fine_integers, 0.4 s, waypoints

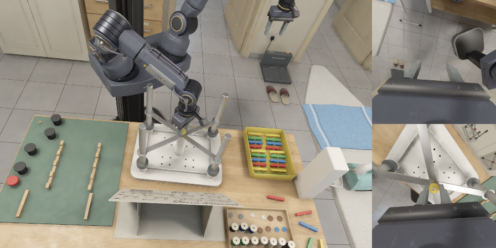R 516 -98 192, 0 0 -100, 22 -98 0, 27. L 365 506 382, 0 0 -100, -46 -89 0, 65. Base. Camera 981 -544 1061, -44 43 -79, 57 81 13
51634,-9835,19170,-31180,-3451,23,2672,36511,50625,38222,30503,-7511,25,6519,0,0,0

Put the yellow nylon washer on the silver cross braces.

51634,-9835,18970,-31197,-3457,-94,1219,36503,50524,38246,30448,-7718,79,6519,0,1,1
